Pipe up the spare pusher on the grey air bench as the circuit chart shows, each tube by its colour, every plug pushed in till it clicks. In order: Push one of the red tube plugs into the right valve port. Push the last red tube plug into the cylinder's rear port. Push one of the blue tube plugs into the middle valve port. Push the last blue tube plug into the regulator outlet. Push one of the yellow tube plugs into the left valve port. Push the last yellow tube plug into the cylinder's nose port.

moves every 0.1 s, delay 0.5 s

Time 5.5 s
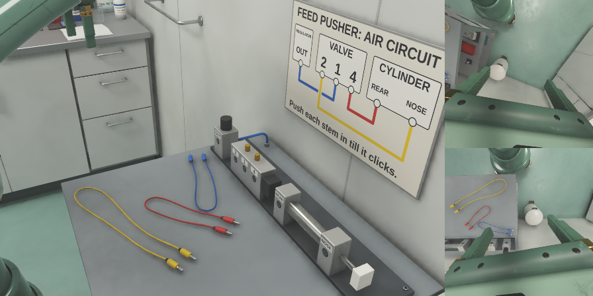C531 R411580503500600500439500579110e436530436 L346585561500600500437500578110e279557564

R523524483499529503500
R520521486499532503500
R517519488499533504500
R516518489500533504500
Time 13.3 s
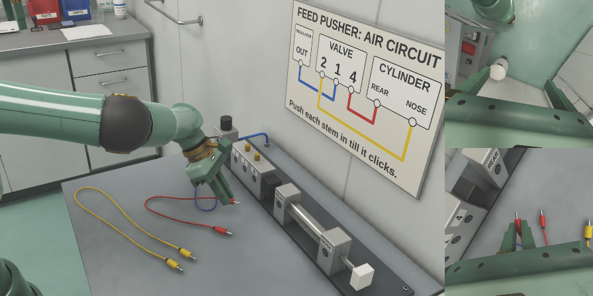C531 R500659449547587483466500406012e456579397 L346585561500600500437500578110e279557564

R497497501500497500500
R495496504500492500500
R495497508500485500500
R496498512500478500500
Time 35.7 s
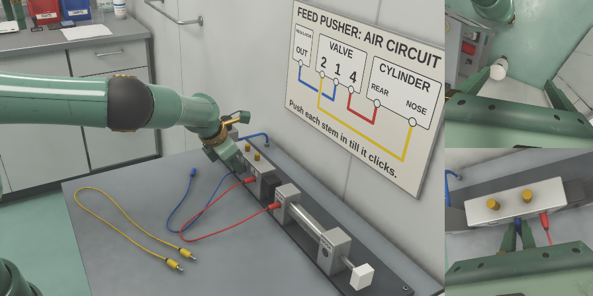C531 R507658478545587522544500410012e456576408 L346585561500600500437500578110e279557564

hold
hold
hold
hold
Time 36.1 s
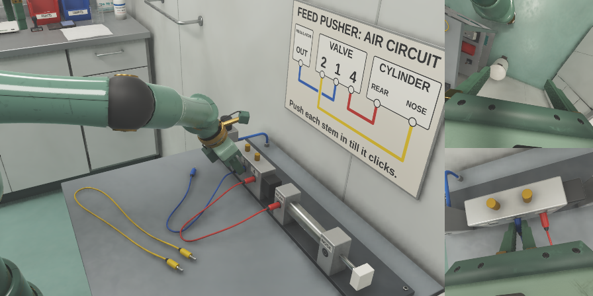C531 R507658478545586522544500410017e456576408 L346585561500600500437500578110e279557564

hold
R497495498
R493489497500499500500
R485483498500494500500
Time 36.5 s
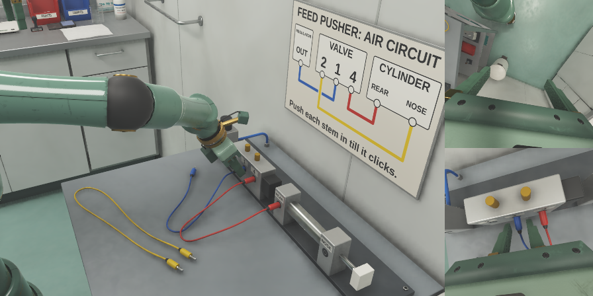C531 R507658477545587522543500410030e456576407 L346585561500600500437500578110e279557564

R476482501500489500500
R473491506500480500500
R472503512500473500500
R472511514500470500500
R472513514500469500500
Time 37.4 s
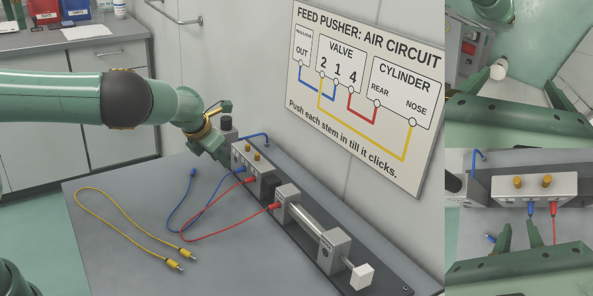C531 R493653480535587536571500430030e457571399 L346585561500600500437500578110e279557564

R481508509501486500500e499504507
R487506506500494500500
R493503503500498500500
hold
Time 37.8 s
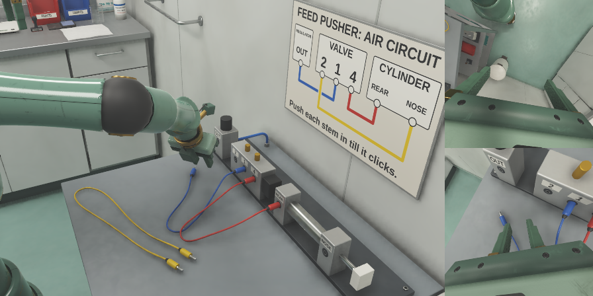C531 R482658486518587546594500465030e457574400 L346585561500600500437500578110e279557564

hold
hold
R501504504500501500500
R503510508500502500500
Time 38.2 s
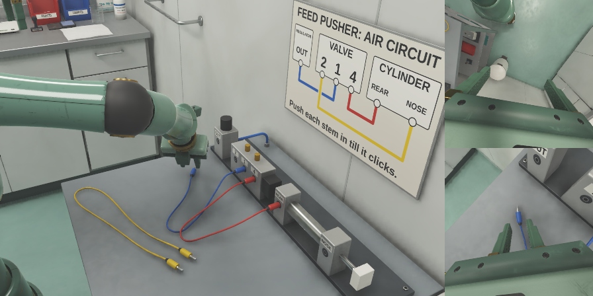C531 R474662490507587550599500486030e456576403 L346585561500600500437500578110e279557564

R503516509500502501500
R503519509500502500500
R502516507500502500500
R501510504
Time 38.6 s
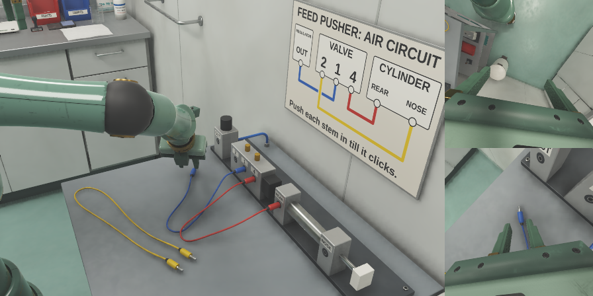C531 R474662490507586550599500487030e456576403 L346585561500600500437500578110e279557564

R500505501
hold
hold
R500499500500500499495
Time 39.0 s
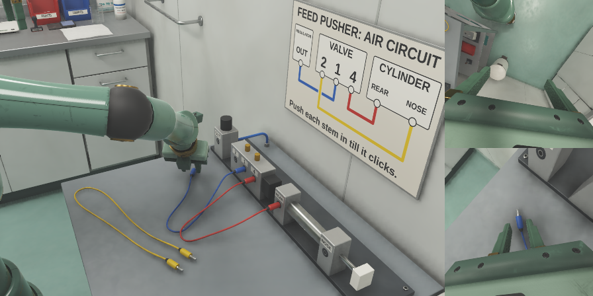C531 R475669494508587549599500484030e455581409 L346585561500600500437500578110e279557564

hold
hold
hold
R500500499500500500475
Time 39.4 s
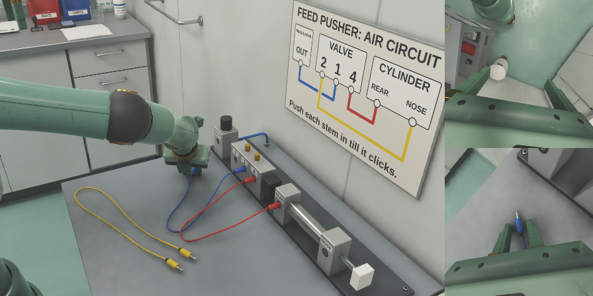C531 R475672495508587549599501483030e454584410 L346585561500600500437500578110e279557564

hold
hold
R500500500
hold
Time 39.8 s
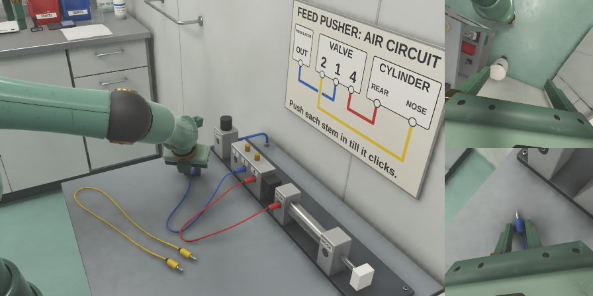C531 R475672495509587549599500483025e454583411 L346585561500600500437500578110e279557564

hold
R500495500
R500488501
R500479504500504500500
R501472507500508500500
R502471513500511500500
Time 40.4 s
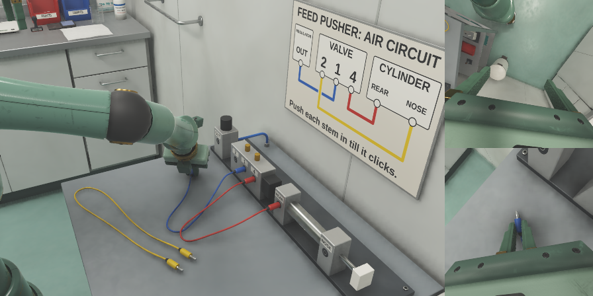C531 R475672495509587549599500483012e454584410 L346585561500600500437500578110e279557564

R502476517500512501500
R502484515500508500500
R501490511500504500500
R500495505
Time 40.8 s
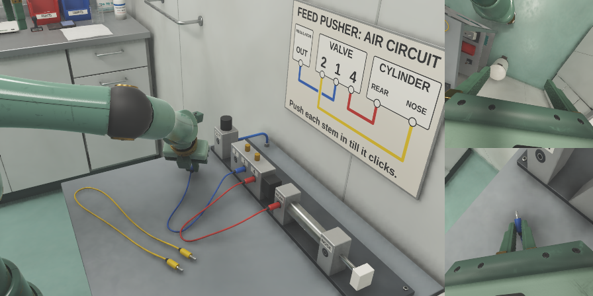C531 R476667496510587549598500481012e455580410 L346585561500600500437500578110e279557564

hold
hold
hold
R498498499501503500500
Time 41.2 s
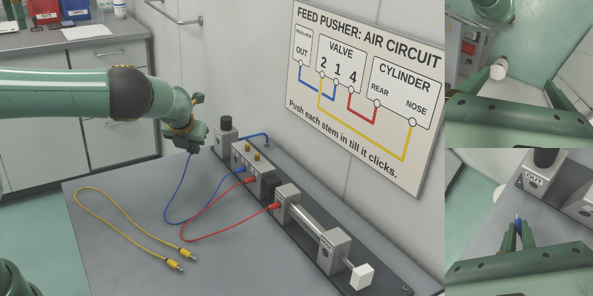C531 R477656503517587547594500466012e455574415 L346585561500600500437500578110e279557564

R496496499502508501500
R497497501503515502500e500496503
R498499504504522503500
R501502506504528504500
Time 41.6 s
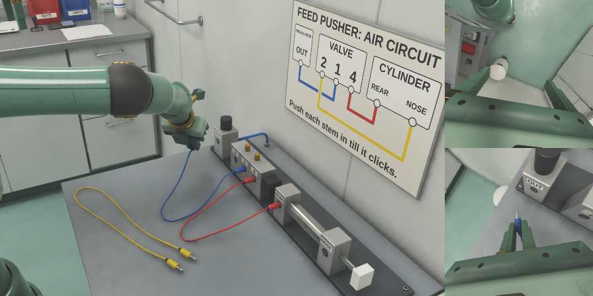C531 R477656503517587547594500465012e455573415 L346585561500600500437500578110e279557564

R505504507505532505500
R506505506505530506500
R505505505504526505500
R504504505502518504500
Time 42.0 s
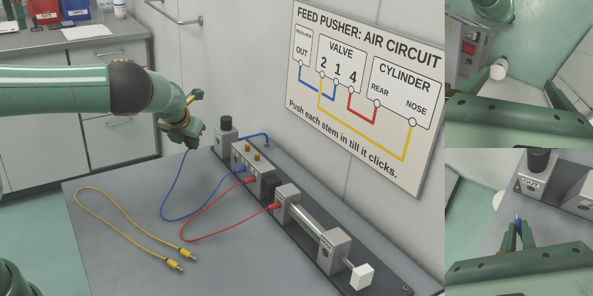C531 R476655504523585547586504450012e455572415 L346585561500600500437500578110e279557564

R503504504501510502500
R502502502501505501500
hold
hold
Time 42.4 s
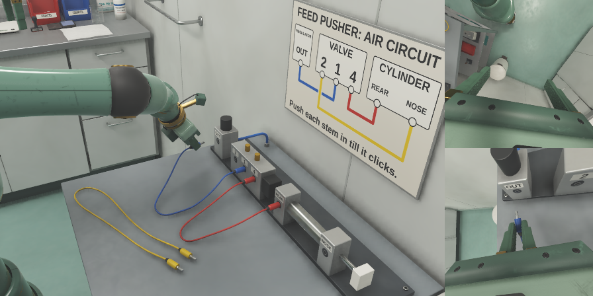C531 R478657507537585538552515416012e452577422 L346585561500600500437500578110e279557564

R505499503
R511499506
R514499507
R515499507
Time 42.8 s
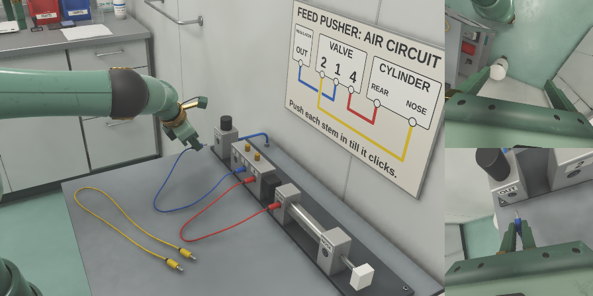C531 R479658508539585535543517411012e451579424 L346585561500600500437500578110e279557564

R511499506
R508499504
R507499503
R507500503
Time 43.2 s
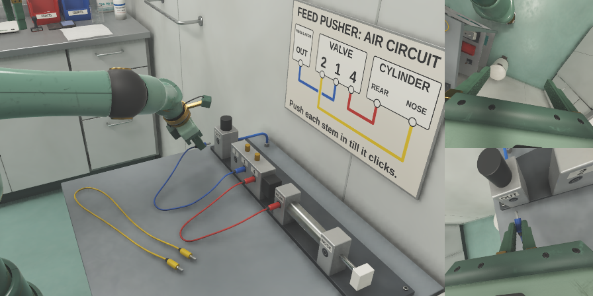C531 R483658510538585535543517411012e450580427 L346585561500600500437500578110e279557564

R507500503
R508500503
R509500503
R509500504
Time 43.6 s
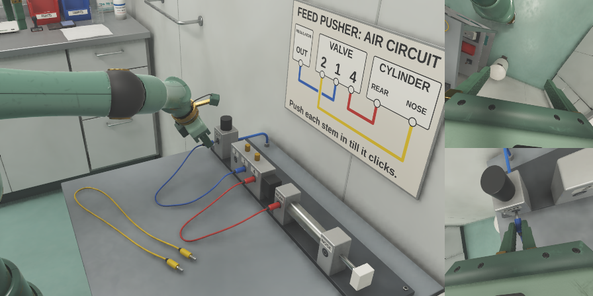C531 R487658512539585535543517411012e448581429 L346585561500600500437500578110e279557564

R509500503
R506500502
R501500500
R497500498
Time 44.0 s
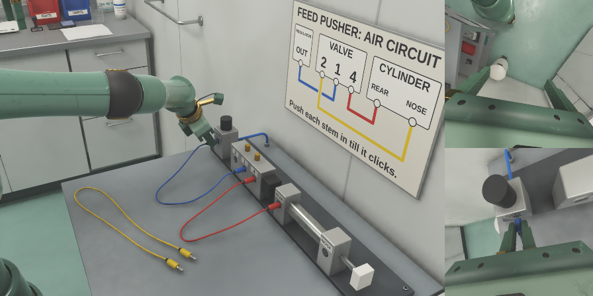C531 R489658513538586535543517411012e447582431 L346585561500600500437500578110e279557564

hold
R497499498
R497499498
hold
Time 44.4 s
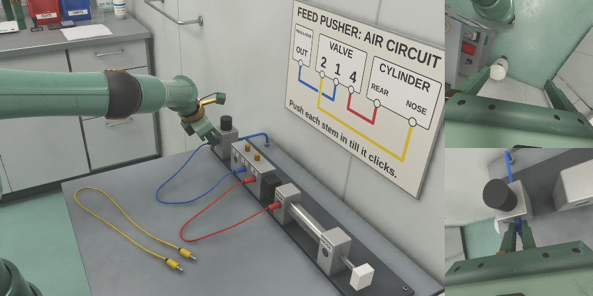C531 R490658514538586535543517411012e446583432 L345585561500600500437500578110e279557564

R497499498499500501518
hold
hold
hold
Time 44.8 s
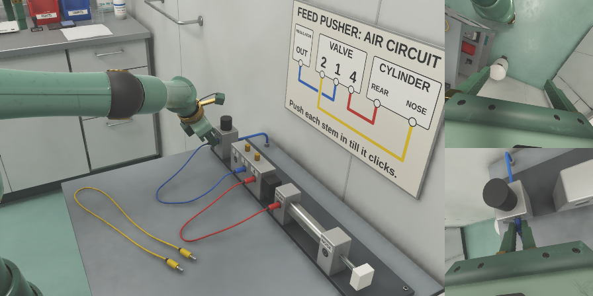C531 R490658514539585536543517411012e447582431 L346585561500600500437500578110e279557564

hold
hold
hold
R497494498
R494488495e506486493
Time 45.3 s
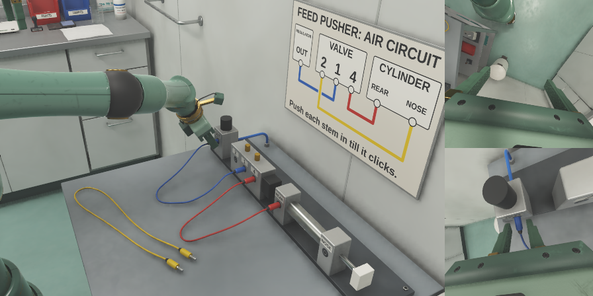C531 R489658513538585535543517411030e447582431 L346585561500600500437500578110e279557564

R488480487500501500500
R485476477500504500500
R486484461499510499500
R489496449497516499500
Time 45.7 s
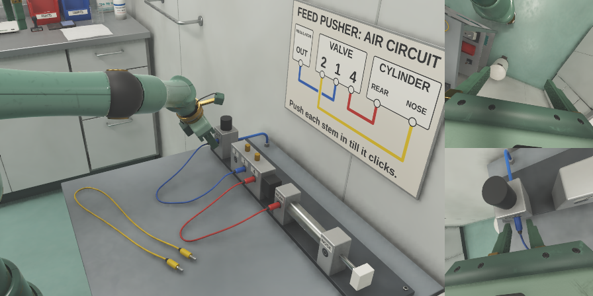C531 R489658513538586535543517411030e447582431 L346585561500600500437500578110e279557564

R492503444496521500500
R493504443496524500500
R492505443496525500500
R492505444496525500500
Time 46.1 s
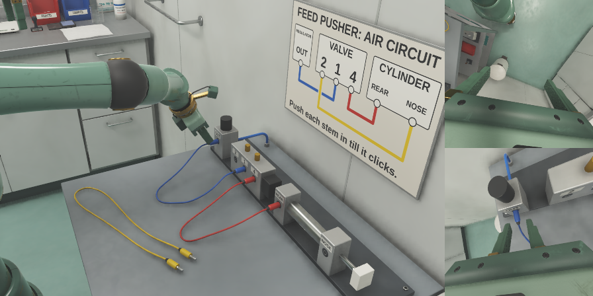C531 R484649506541585533539517409030e453572420 L346585561500600500437500578110e279557564

R491505444496524501500e503493482
R490505442495525501500
R491505442495525501500
R491506443496525502500
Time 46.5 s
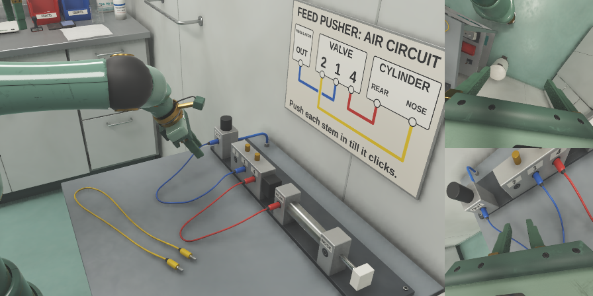C531 R481650485548586518513513402030e456569411 L346585561500600500437500578110e279557564

R490509444496524502500
R489512445496522502500
R490515451497517502500
R492516458498512501500
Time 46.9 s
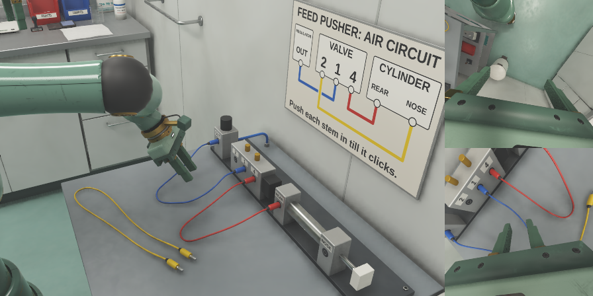C531 R476652457550586492472507404030e457566400 L346585561500600500437500578110e279557564

R495514471
R497510484499502501500
R498504493
R499501498
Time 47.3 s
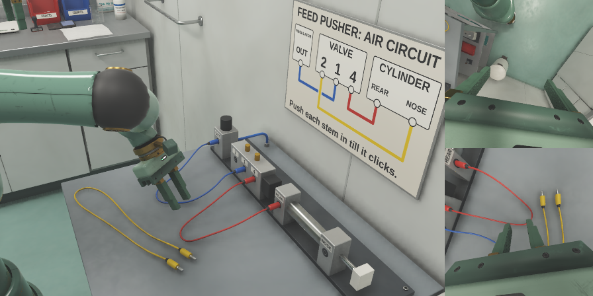C531 R472655436543587474445502416030e457568391 L346585561500600500437500578110e279557564

hold
hold
R503502497
R506505494
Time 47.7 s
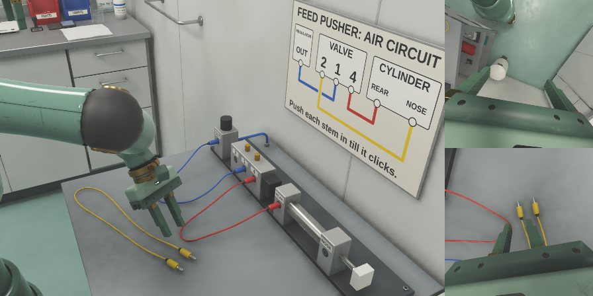C531 R470661423539587468436500423030e456571383 L346585561500600500437500578110e279557564

R510511491e499502496
R512515489
R510515491
R506514494
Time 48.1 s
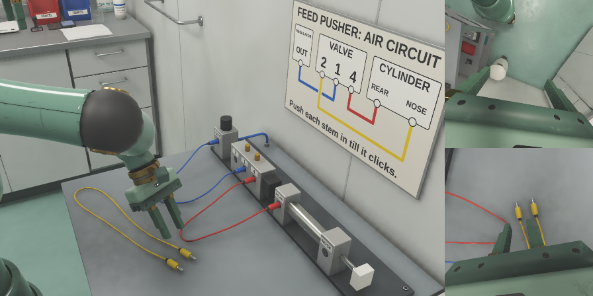C531 R470662422538587468436500423030e456571382 L346585561500600500437500578110e279557564

R503511497
R501507498
R500503499
hold
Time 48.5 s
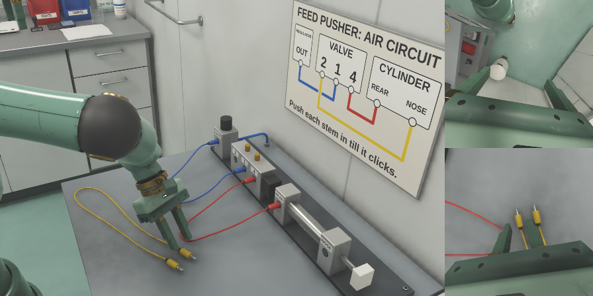C531 R474668418538587468436499423030e456573381 L346585561500600500437500578110e279557564

hold
R500499500500500500495
hold
R500500500
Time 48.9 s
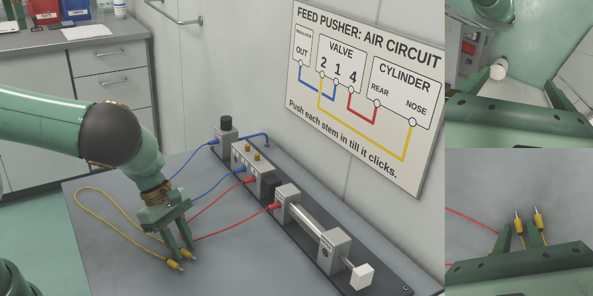C531 R475672417538587468436500423030e455576381 L346585561500600500437500578110e279557564

hold
hold
R500500499500500500475
hold
hold
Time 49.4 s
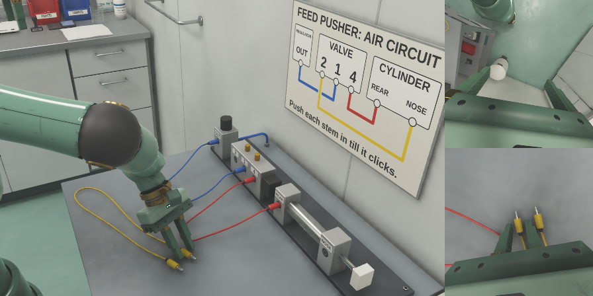C531 R476672417538587468436500423025e455576381 L346585561500600500437500578110e279557564

R499499500
hold
hold
hold
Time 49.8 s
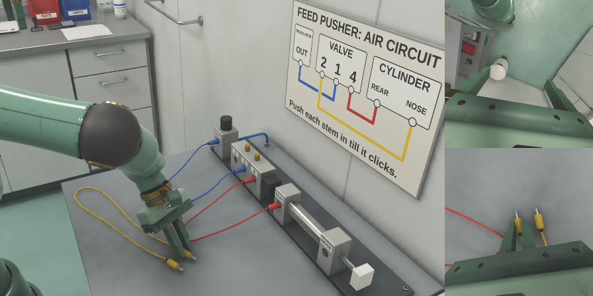C531 R475672417538587468436500423012e455576381 L346585561500600500437500578110e279557564

R500495500
R500488501500499500500
R501479504500495500500
R503472509500491499500
R504472515500487499500
R505476518500485500500
R504484516500490500500
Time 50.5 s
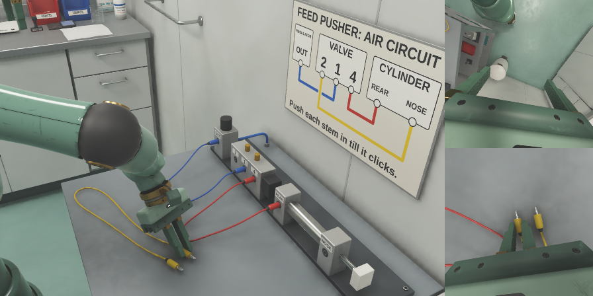C531 R475671417538587468436500423012e455575381 L346585561500600500437500578110e279557564

R503490511500495500500
R502495506
hold
hold
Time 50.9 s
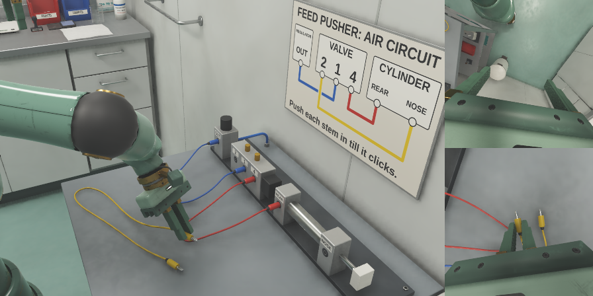C531 R477659422543587475449500414012e455568378 L346585561500600500437500578110e279557564

R499500499
R499500500e501496504
R501499506e502496509
R502498514500498500500e502500512
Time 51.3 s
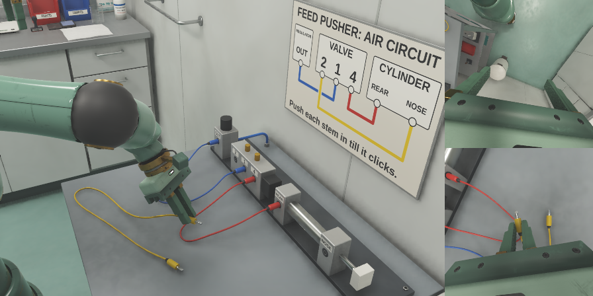C531 R478655427545587478456500410012e456567379 L346585561500600500437500578110e279557564

R504498526500492500500
R505497537500486500500
R506497545500479500500
R507496550501474500500
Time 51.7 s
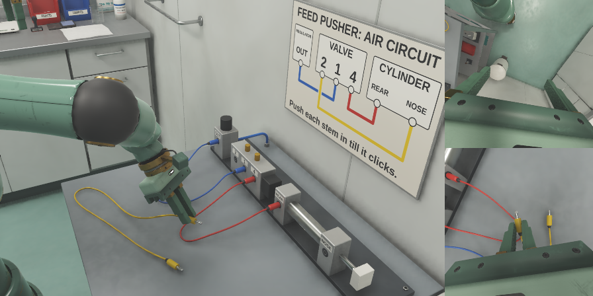C531 R478656427545587478456500410012e456566380 L346585561500600500437500578110e279557564

R507495552501472500500
R507496551501471499500
R508498552502471499500e499500521
R510501550502472500500
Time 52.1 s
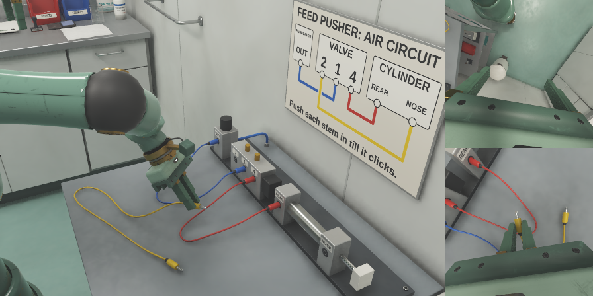C531 R480655440547587484470499405012e457566388 L346585561500600500437500578110e279557564

R512506545501476500500
R513509538501482500500
R511509526501490500500
R508507515501496500500
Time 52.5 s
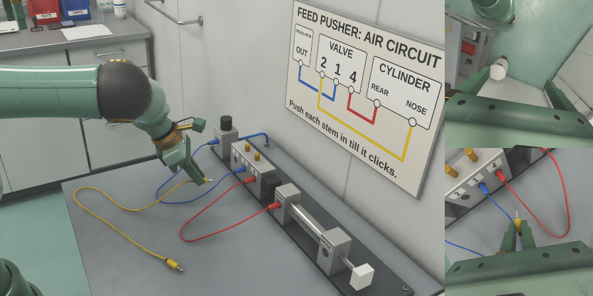C531 R484654462549587506511500401012e457566398 L346585561500600500437500578110e279557564

R505503506
hold
hold
hold
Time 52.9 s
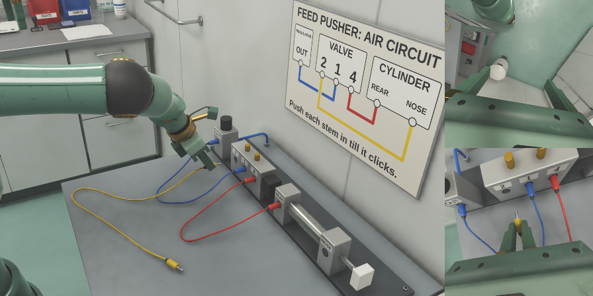C531 R489657481545587521542501409012e456569408 L346585561500600500437500578110e279557564

hold
R505500502
R511501505
R514501506
R514500507
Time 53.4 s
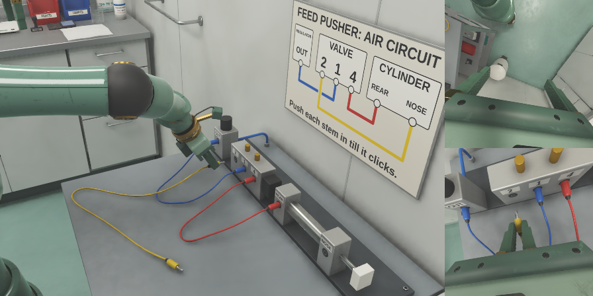C531 R491658484544587523543501410012e456572411 L346585561500600500437500578110e279557564

R511499505
R508499504
R507499503
R506499503
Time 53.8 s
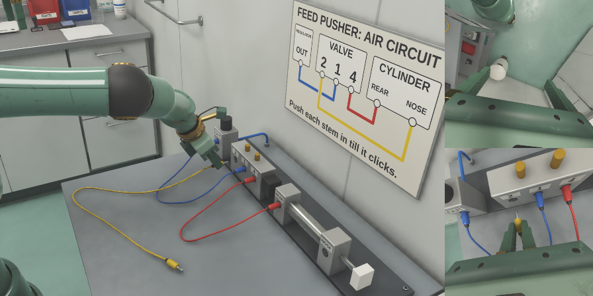C531 R494658485544587522543501410012e455573412 L346585561500600500437500578110e279557564

R508499503
R509501503500500499500
R509501503
R509500503
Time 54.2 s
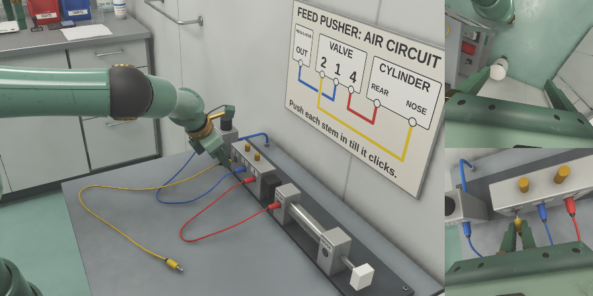C531 R499658487544587523543501410012e454575415 L346585561500600500437500578110e279557564

R509500503
R507501502
R501500499
R497500497
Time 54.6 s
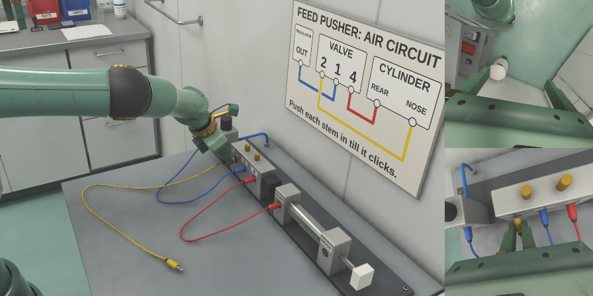C531 R501658489544587523544501410012e454575417 L346585561500600500437500578110e279557564

R496500497
hold
hold
hold
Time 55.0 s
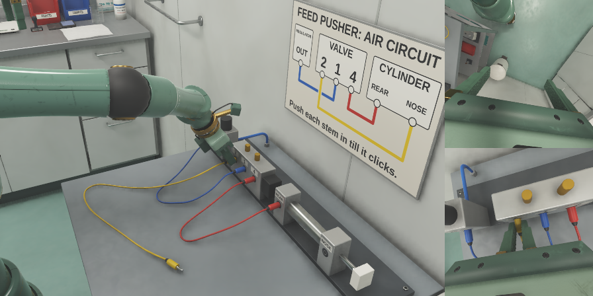C531 R502658489544587522544501410012e453576418 L346585561500600500437500578110e279557564

R496500498500500501518
hold
hold
hold
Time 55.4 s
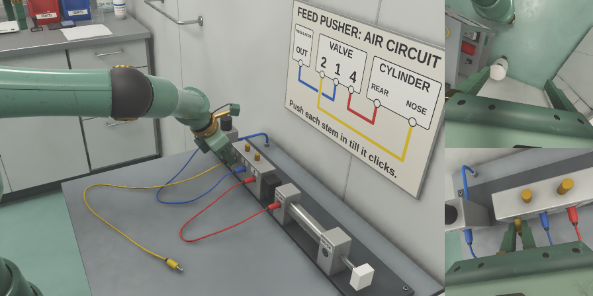C531 R502658489545586523544501410012e454576417 L346585561500600500437500578110e279557564

hold
R498499498
hold
hold
hold
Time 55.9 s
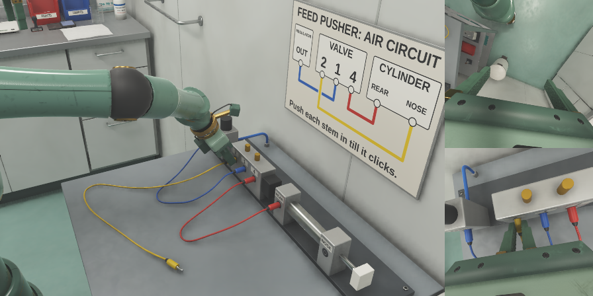C531 R502658489545586524544502410012e454576417 L346585561500600500437500578110e279557564

hold
R497493498
R493487496
R486479487499503500500
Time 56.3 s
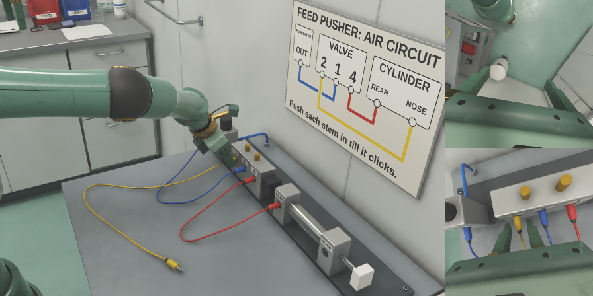C531 R501658488545586523544502410030e454576417 L346585561500600500438500578110e279557564

R480476476499506500500e507473477
R478484462500513500500e506477473
R477496451500521500500
R477503448500525500500
